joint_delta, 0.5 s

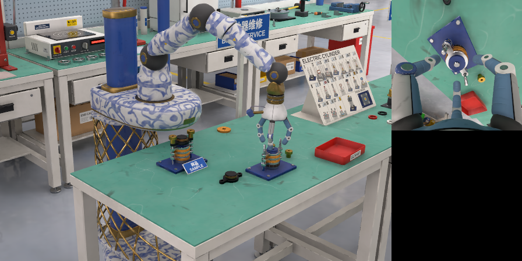R joints 3 50 21 80 -21 53 -97, 602 95 110, 0 0 -100, -50 86 0, 71, tips 0 -44 146, 37 22 146, -38 22 146. Torso joints 579. Base. Camera 1773 -1375 848, -68 64 -35, 68 73 1

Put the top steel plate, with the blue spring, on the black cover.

R495531491502490465506488t500507500i495497500m505496500 B500500500
